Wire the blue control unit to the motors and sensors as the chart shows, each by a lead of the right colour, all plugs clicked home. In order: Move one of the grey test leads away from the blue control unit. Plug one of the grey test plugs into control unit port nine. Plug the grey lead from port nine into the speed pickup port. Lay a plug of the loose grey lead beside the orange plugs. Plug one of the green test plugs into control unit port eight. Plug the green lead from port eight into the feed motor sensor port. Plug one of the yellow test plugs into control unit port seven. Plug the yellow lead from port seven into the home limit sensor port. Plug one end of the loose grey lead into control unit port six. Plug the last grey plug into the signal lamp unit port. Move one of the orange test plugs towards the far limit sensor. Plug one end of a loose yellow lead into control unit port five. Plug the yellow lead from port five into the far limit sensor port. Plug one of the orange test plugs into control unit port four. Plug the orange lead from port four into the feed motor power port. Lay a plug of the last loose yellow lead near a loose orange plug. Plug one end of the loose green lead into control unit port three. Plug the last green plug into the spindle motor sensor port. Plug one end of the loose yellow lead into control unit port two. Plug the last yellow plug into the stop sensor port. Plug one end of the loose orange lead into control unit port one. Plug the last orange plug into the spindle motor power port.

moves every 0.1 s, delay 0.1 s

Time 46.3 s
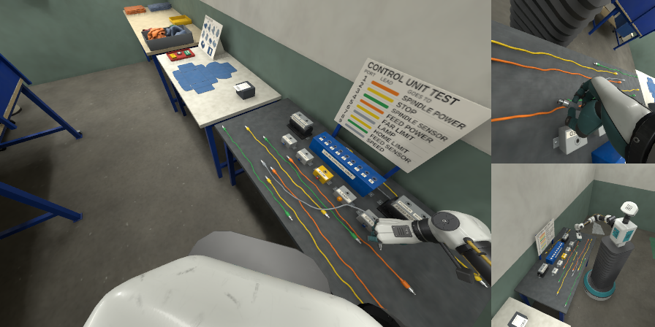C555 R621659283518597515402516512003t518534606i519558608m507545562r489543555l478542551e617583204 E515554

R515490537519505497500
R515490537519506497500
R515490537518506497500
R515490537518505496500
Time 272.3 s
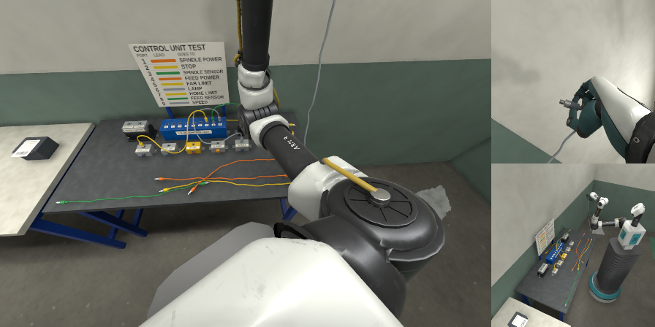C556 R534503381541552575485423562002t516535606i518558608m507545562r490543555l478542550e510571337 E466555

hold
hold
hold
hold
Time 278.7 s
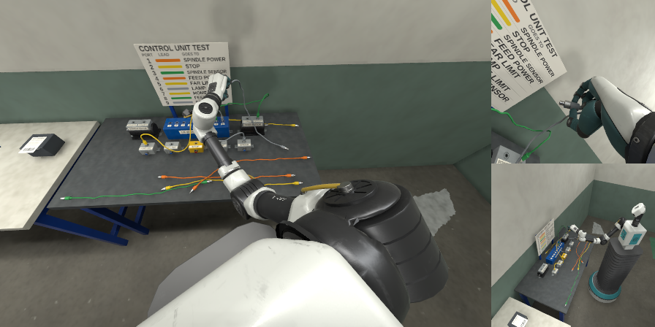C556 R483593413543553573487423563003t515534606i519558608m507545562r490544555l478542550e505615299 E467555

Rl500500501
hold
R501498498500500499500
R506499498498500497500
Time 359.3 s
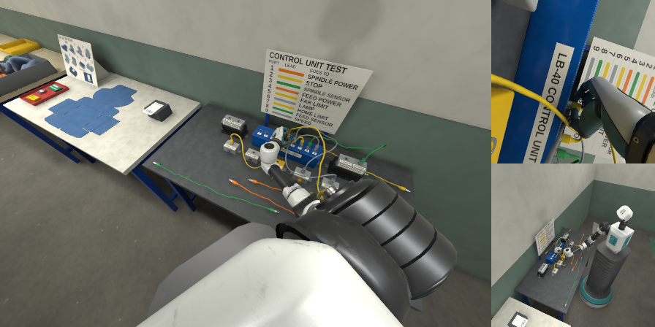C556 R561656402587537532470490595002t514535605i519558608m506546562r490543555l478542550e553624291 E467555

R500497499
R500498499499500499500
R500498499i505477484
Rt506519489i504480487
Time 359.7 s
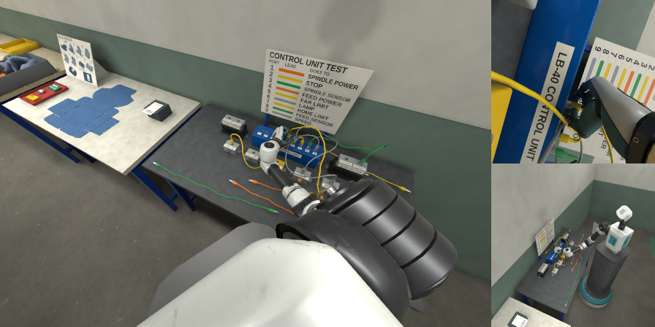C556 R561656401588537531470492595002t514535605i519558608m506546562r490543555l478542550e553624290 E467555

Rt506521488i505479486
Rt505519489i504480487r500500501
Rt504511495i502489493m500499504r499500503l500500502
R498497499t503499500i500502498m500498508r500498507l501497505
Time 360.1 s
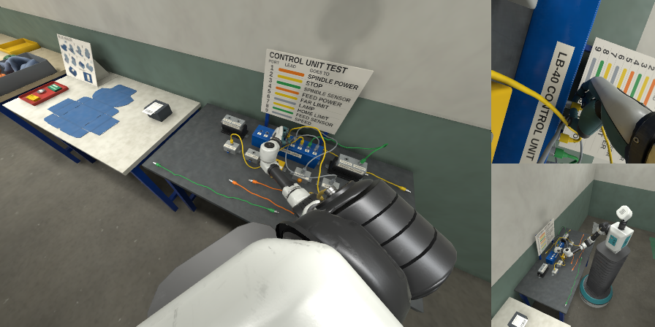C556 R561656401588537531470492595002t515535606i518558608m506545563r490543557l478542551e553624290 E467555

R492494497t503492501i499508499m500498511r500498505l500498506
R486489495t503491501i499510500m500499507r500499503l500499503
R480485492t501480503i497520502r500500502l500500502
R481480492t498478511i498522513m500500501r500500502l500500502
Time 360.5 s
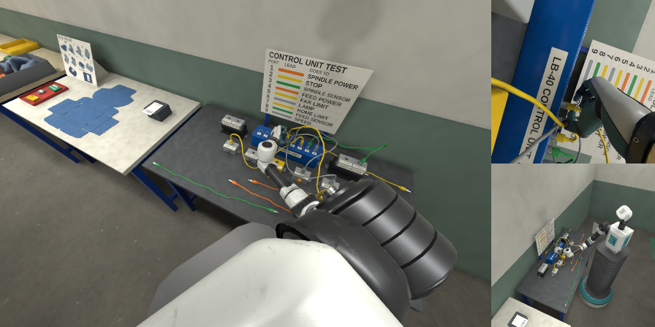C556 R556652400588537531470492595019t517523607i517571608m506543573r490541562l478540556e550625289 E467555

R485472494t496484511i498516512r500500502
R491464497t497493507r500500502l500500502
R496457498t499499502
R499453498t500499501
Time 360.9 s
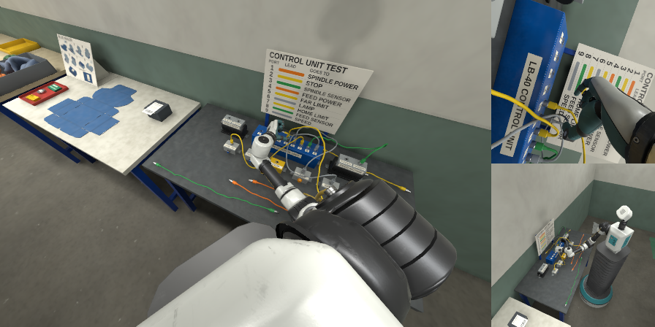C556 R552639398588537531470492595043t514508618i515587620m507543574r490541565l478540559e550626289 E467555

R499453497t501499501r500499501
R497458491497500500500l501499501
R495468479493499501500r500499501
R494480468489497502500
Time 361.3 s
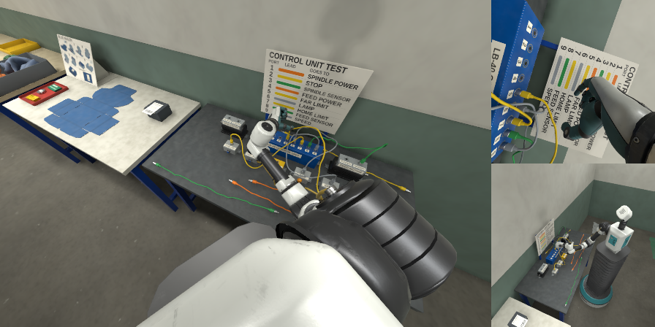C556 R551623396587538530470494595044t515507619i515587620m507543574r490540566l479539560e551625291 E467555

R492490458485496503500
R492497455483495504500
R492502457482494504500
R493505461482494504500
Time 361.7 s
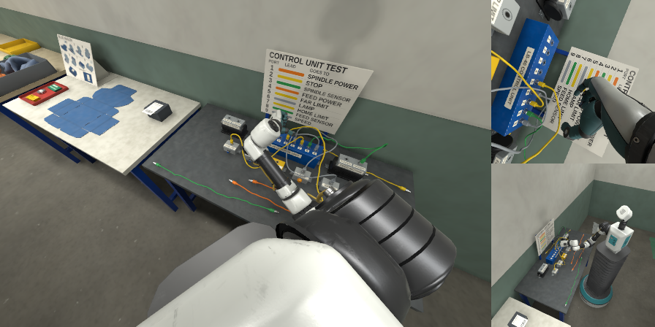C556 R547621377582550526461516591044t515507619i515587620m507543574r490540566l479539560e553627284 E467555

R494508465482493504500
R495510468482493503500
R496511471482492503500
R496512473483492504500
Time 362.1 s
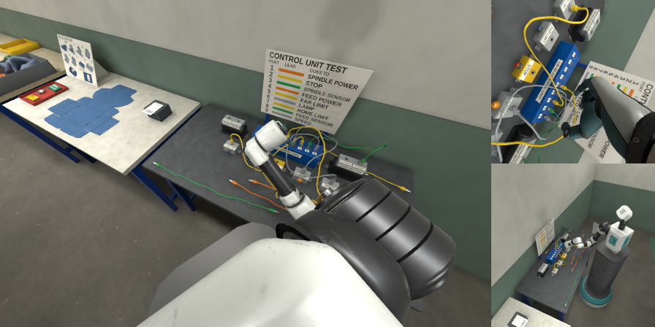C556 R545626363577561521450536579044t515507619i515587620m507543574r490540566l479539560e556627280 E467555

R496513476484491504500
R497514478484491504500
R498515480483491505500
R498515481484491505500
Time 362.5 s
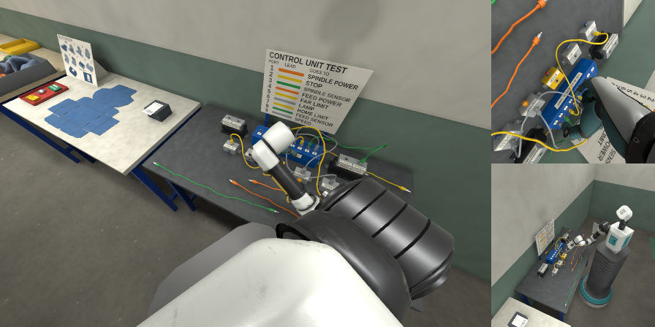C556 R544632353570570516438549561044t515507619i515587620m507543574r490540566l479539560e567623279 E467555

R498516483484490505500
R498516484485489505500
R498515485485489505500
R498516485485489506500
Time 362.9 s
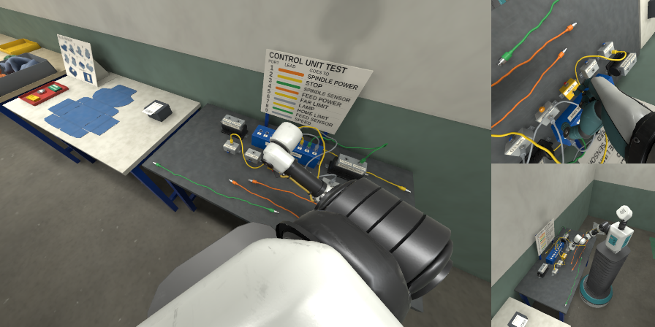C556 R544640346563577510426556538044t515507619i515587620m507543574r490540566l479539560e585612282 E467555

R499516487485489507500
R499515487485489507500
R499515488485489507500
R499514489486489507500
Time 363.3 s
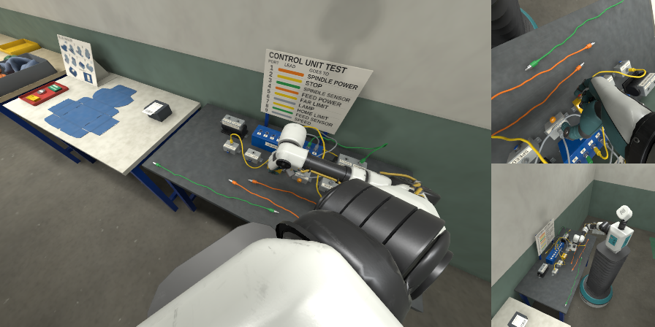C556 R544647340555584503417554513044t515507619i515587620m507543574r490540566l479539560e601590291 E467555

R500513490486489507500
R500512490486489508500
R501511490486489508500
R502510490487489508500
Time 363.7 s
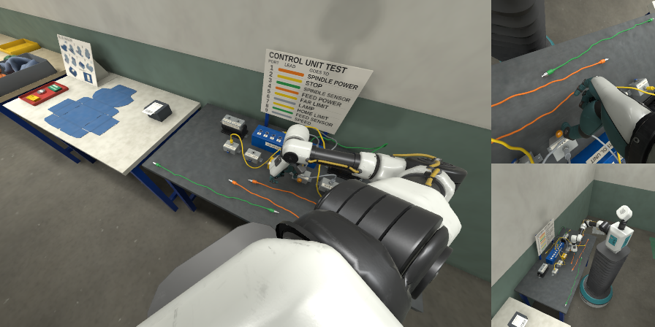C556 R544652335547588495412546491044t515507619i515587620m507543574r490540566l479539560e604582295 E467555

R502509490487489509500
R502507489487489509500
R502505489486489509500
R502504489486489509500
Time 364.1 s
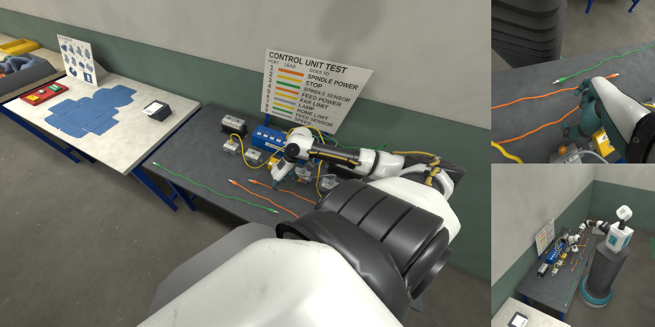C556 R545656330537592484410531469044t515507619i515587620m507543574r490540566l479539560e603581296 E467555

R503503489487490509500
R503501489488491509500t500505495i501491489
R503500490489492508500t501512487i501488487
R501500493492494506500t501511488i501490490
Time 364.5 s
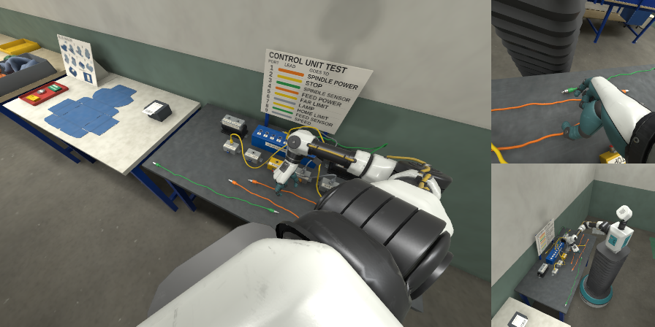C556 R546657325527592472413511452037t515510616i515580614m507543574r490540566l479539560e601587295 E467555

R500499496t501509493i501491497
R499498499499499500500t501506498i501494499
Rt501503500i501495500
Ri500497500
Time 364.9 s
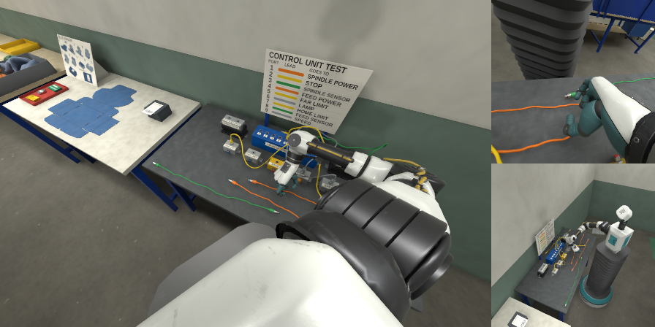C556 R547658324525592469415506448019t517522607i517569608m507543574r490540566l479539560e599589295 E467555

Rt500501500
Rt500503500 B498499500
Rt500502500 B494497500
R500499499t500504498i501495498m500500499r500500499l500501499 B488493500
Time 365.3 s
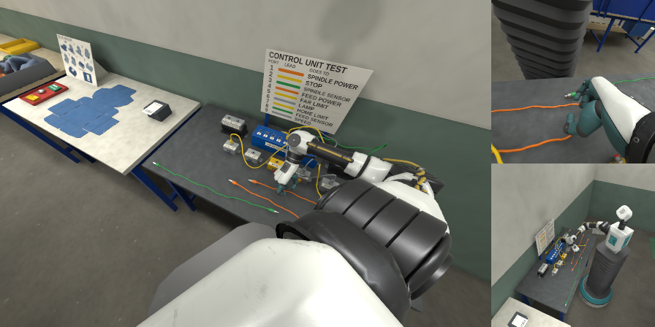C556 R547658324526591468415506448016t517524607i517568608m507543574r490540566l479539560e600590294 E467555

Rt500501500i500499500m500501500r500501500 B482489500
Rt501504499i501496499m500500499r500500499l500500499 B477486500
Rt500500501i499502501m500500501r500500501l500500501 B472483500
B468480500
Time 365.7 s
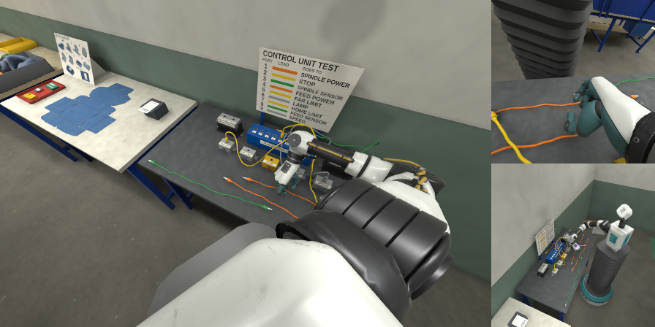C556 R547658324526591468415506448011t517528606i518564607m507543573r490540565l479539559e600589294 E467555

B465479500
Ri500501500 B462477499
B460476499
B459476500
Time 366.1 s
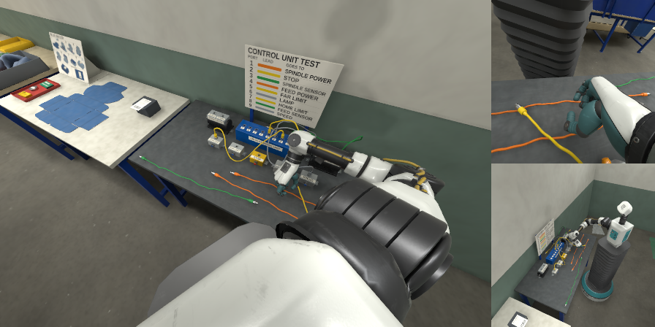C556 R547658324525591468415506448014t517527607i517567608m507543574r490540566l478539560e600590295 E467555

B459476500
B462477500
B464478500
B466479500
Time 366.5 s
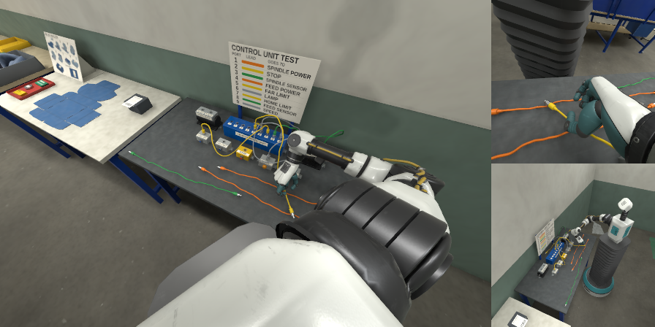C556 R546658324525592469415506448014t517527607i517567608m507543574r490540566l478539560e599589295 E467555

B470482499
B474485500
B480488500
B485490500
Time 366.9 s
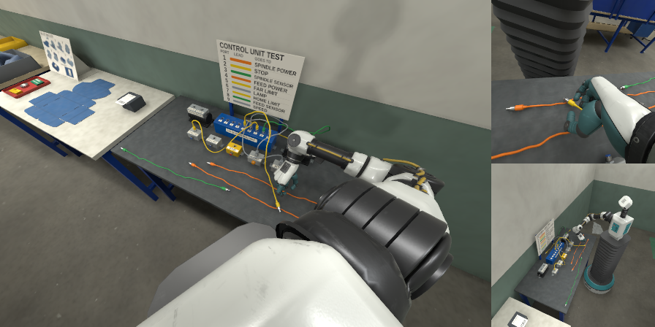C556 R546658324525592469415506448014t517527607i517567608m507543574r490540566l478539560e597590296 E467555

B491494500
hold
hold
R496500500500501500500 B500500500
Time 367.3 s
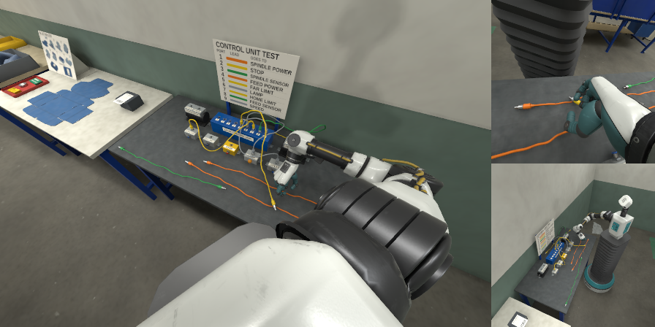C556 R546658324525591469415506448014t517527607i517567608m507543574r490540566l478539560e598590295 E467555

R491504500500505500500
R485509499500509500500
R477515499500514500500
R471519499499516500500
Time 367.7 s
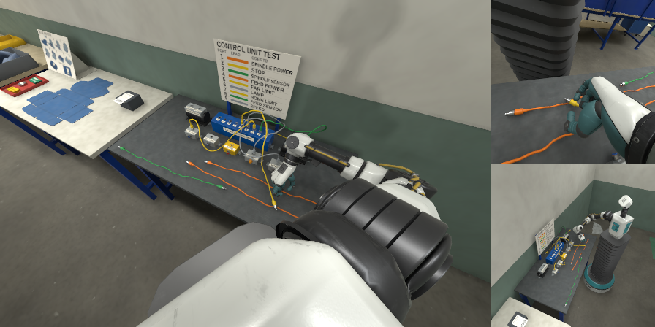C556 R541662324521591465409506459014t517527607i517567608m507543574r490540566l478539560e596596292 E467555

R473522499499514500500
R481522499500510500500
R490521500501506500500
R497518500
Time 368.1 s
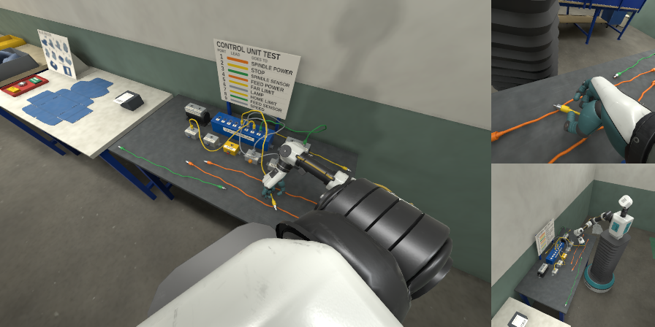C556 R533671324515591462404505474014t517527607i517567608m507543574r490540566l478539560e588608286 E467555

R499509500
R499502500
hold
hold
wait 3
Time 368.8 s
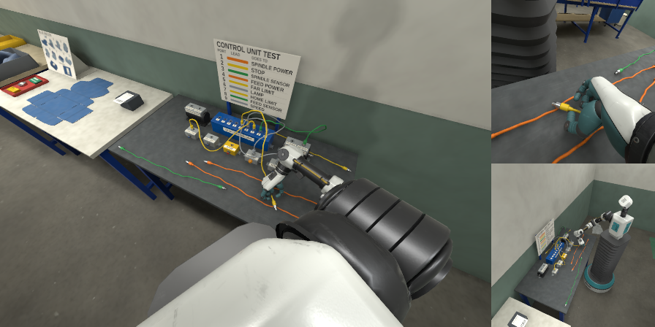C556 R532674324515591462404505474014t517527607i517567608m507543574r490540566l478539560e586610285 E467555

R499499501
hold
hold
hold
R500503493500496500500t500502499i500498499r500500499l500500499
